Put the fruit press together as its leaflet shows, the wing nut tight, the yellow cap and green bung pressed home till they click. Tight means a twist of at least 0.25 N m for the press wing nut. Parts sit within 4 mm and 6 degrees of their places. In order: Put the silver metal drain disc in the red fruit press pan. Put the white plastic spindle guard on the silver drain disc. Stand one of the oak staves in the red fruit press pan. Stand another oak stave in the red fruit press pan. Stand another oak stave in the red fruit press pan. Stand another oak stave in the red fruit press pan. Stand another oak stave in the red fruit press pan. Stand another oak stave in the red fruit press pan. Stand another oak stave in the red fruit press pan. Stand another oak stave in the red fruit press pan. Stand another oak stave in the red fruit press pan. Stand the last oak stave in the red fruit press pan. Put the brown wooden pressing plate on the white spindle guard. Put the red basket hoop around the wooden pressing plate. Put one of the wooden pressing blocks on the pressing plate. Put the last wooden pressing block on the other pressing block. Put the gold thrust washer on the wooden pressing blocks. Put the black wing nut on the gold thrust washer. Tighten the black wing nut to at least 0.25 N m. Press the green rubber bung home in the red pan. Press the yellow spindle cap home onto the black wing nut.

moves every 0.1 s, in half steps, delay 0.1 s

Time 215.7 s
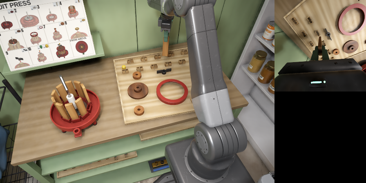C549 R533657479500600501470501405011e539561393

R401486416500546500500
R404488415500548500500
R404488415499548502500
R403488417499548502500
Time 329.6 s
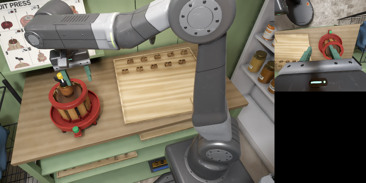C549 R446621371500600500403500476060e527539332

hold
hold
hold
hold
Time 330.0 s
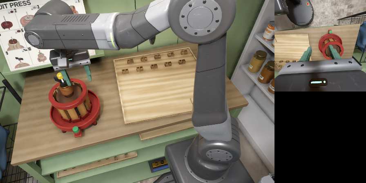C549 R446621371500600500403500476060e527539332

done
